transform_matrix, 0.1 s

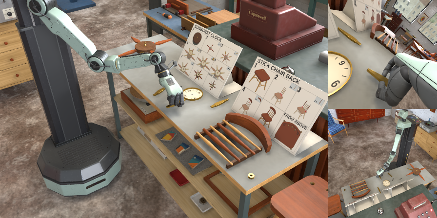R 643 430 25, 2 -1 -100, 100 1 2, 6, tips 22 37 128, 24 72 130, 8 53 79, -13 49 71. Base. Camera 1906 -342 1105, -70 39 -60, 52 85 -5
matrix: -0.011 1.000 0.021 0.643 1.000 0.011 -0.007 0.430 -0.007 0.021 -1.000 0.025; gripper: 0.006; thumb: 0.022 0.037 0.128; index: 0.024 0.072 0.130; middle: 0.008 0.053 0.079; ring: -0.013 0.049 0.071
base: 0.000 0.000 0.000

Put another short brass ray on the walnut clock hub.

matrix: -0.011 1.000 0.019 0.643 1.000 0.011 -0.008 0.430 -0.008 0.019 -1.000 0.025; gripper: 0.000; thumb: 0.022 0.042 0.126; index: 0.025 0.067 0.128; middle: 0.008 0.053 0.077; ring: -0.013 0.050 0.069
